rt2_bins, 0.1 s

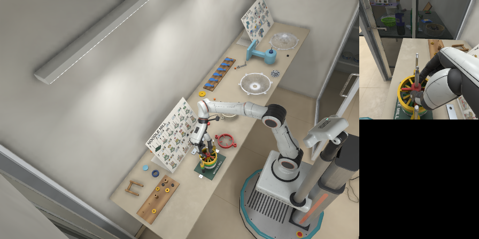R 507 190 140, -48 20 -85, 36 93 2, 10, tips 21 46 176, 22 90 178, 10 64 89, -14 61 80, -31 60 72. Base. Camera 88 814 1527, 41 -44 -80, -85 -50 -16

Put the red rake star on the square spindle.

0 128 128 128 128 128 128 230 128 126 128 128 129 128 128 128 128 128 128 128 128 128 128 128 128 128
